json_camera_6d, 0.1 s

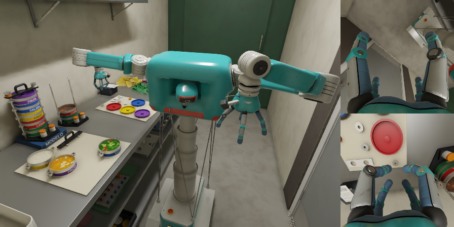R -503 -190 1448, -1 88 47, -97 11 -23, 34, tips 0 -24 123, 23 0 123, 0 23 123, -23 0 123. L 236 49 659, 0 88 48, -94 -16 29, 126, tips 0 73 123, 73 0 123, 0 -73 123, -73 0 123. Base. Camera 696, 0 -88 -47
{"right": {"position": [-0.503, -0.190, 1.448], "rotation": [0.257, 0.459, -0.850, -0.966, 0.114, -0.230], "gripper": 0.034, "thumb": [0.000, -0.024, 0.123], "index": [0.023, 0.000, 0.123], "middle": [0.000, 0.023, 0.123], "ring": [-0.023, 0.000, 0.123]}, "left": {"position": [0.236, 0.049, 0.659], "rotation": [-0.328, 0.450, -0.831, -0.945, -0.156, 0.288], "gripper": 0.126, "thumb": [0.000, 0.073, 0.123], "index": [0.073, 0.000, 0.123], "middle": [0.000, -0.073, 0.123], "ring": [-0.073, 0.000, 0.123]}, "base": [0.000, 0.000, 0.000]}

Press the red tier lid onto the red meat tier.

{"right": {"position": [-0.473, -0.152, 1.471], "rotation": [0.206, 0.472, -0.857, -0.979, 0.094, -0.183], "gripper": 0.034, "thumb": [0.000, -0.024, 0.123], "index": [0.023, 0.000, 0.123], "middle": [0.000, 0.024, 0.123], "ring": [-0.023, 0.000, 0.123]}, "left": {"position": [0.236, 0.049, 0.659], "rotation": [-0.328, 0.450, -0.830, -0.945, -0.156, 0.288], "gripper": 0.126, "thumb": [0.000, 0.073, 0.123], "index": [0.073, 0.000, 0.123], "middle": [0.000, -0.073, 0.123], "ring": [-0.073, 0.000, 0.123]}, "base": [0.000, 0.000, 0.000]}
